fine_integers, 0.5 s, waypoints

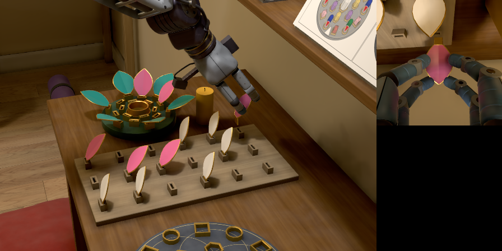R 532 -708 98, -2 -59 -81, 100 -4 1, 24, tips 19 -19 147, 18 21 147, -18 14 146, -18 -16 146. Base. Camera -420 -248 678, 80 -29 -52, -34 -94 0
53247,-70762,9813,19018,18237,-6076,2434,1868,-1948,14705,1842,2086,14723,-1842,1361,14564,-1842,-1559,14581,0,0,0

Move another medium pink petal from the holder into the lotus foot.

58053,-63016,13308,24361,13445,-6447,948,1861,-1494,14578,1842,1286,14423,-1842,1112,14485,-1842,-1275,14493,1,12,1
